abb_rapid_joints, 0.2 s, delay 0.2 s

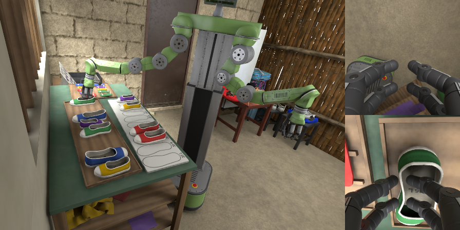R joints 72 40 19 30 157 93 25, 292 -789 830, 13 -17 -98, 59 81 -6, 10, tips 19 -13 146, 18 13 147, -18 13 146, -18 -13 146. L joints 72 -24 80 59 114 155 -123, 200 562 931, 0 1 -100, 96 27 0, 12, tips 18 15 147, 18 -14 147, -18 -14 147, -18 14 147. Torso joints 712. Base. Camera 1307 214 1420, -85 -27 -44, -36 92 13
T_ROB_R: MoveAbsJ [72.0,39.8,19.3,30.5,156.6,92.9,25.3], vmax, fine, tool0;
T_ROB_R: g_MoveTo 9.8;
T_ROB_R: Set_thumb [18.8,-12.9,146.4];
T_ROB_R: Set_index [18.4,12.9,146.5];
T_ROB_R: Set_middle [-18.4,12.9,146.3];
T_ROB_R: Set_ring [-18.4,-12.9,146.5];
T_ROB_L: MoveAbsJ [71.9,-23.6,80.3,59.0,113.7,155.0,-122.6], vmax, fine, tool0;
T_ROB_L: g_MoveTo 12.4;
T_ROB_L: Set_thumb [18.4,14.6,146.8];
T_ROB_L: Set_index [18.4,-13.8,146.6];
T_ROB_L: Set_middle [-18.4,-14.2,146.7];
T_ROB_L: Set_ring [-18.4,14.2,146.7];
Set_torso [712.1];
Set_base [0.0,0.0,0.0];

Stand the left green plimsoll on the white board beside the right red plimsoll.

T_ROB_R: MoveAbsJ [72.0,40.5,18.1,30.1,157.2,91.3,25.9], vmax, fine, tool0;
T_ROB_R: g_MoveTo 1.0;
T_ROB_R: Set_thumb [18.8,-11.5,146.4];
T_ROB_R: Set_index [18.4,5.1,146.4];
T_ROB_R: Set_middle [-18.4,8.4,146.9];
T_ROB_R: Set_ring [-18.4,-4.6,146.5];
T_ROB_L: g_MoveTo 12.8;
T_ROB_L: Set_index [18.4,-14.1,146.8];
T_ROB_L: Set_middle [-18.4,-14.5,146.8];
T_ROB_L: Set_ring [-18.4,14.6,146.8];
Set_base [0.1,0.1,0.0];
